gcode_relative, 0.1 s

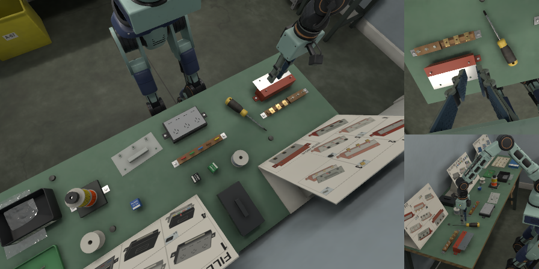R 475 243 155, 0 -1 -100, -1 -100 1, 24. Base. Camera 681 -218 701, -26 21 -94, 52 85 5

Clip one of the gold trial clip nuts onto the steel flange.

G91 G1 X2.7 Y16.2 Z-14.7
